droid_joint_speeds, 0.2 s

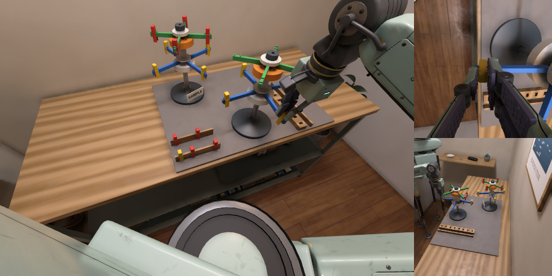R joints 77 102 -63 119 -67 98 -82, 616 -78 200, 12 10 -99, 76 63 16, 12. Torso joints 598. Base. Camera 225 24 538, 56 19 -81, 33 -95 0

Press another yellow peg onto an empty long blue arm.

[0.01, -0.01, -0.01, 0.02, -0.01, -0.01, 0.01, 1.00, -0.001, 0.000, 0.000, 0.00]
